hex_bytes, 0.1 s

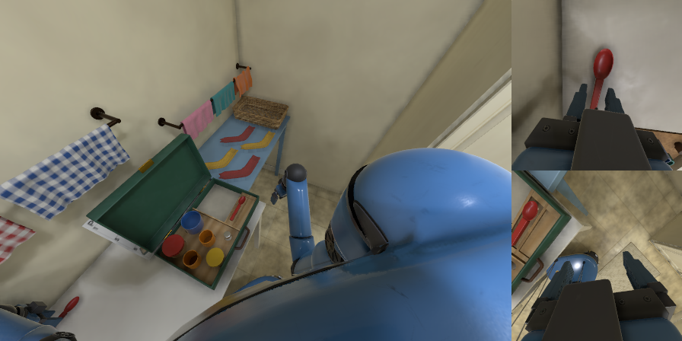R 127 707 416, -8 99 15, 87 0 49, 94. L -747 828 -27, 0 100 0, 91 0 -42, 36. Base. Head -29 51. Camera 865, 0 78 63, 100 0 0

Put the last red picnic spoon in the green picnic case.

8008008008008008000048018008348008008009DD800800800800800
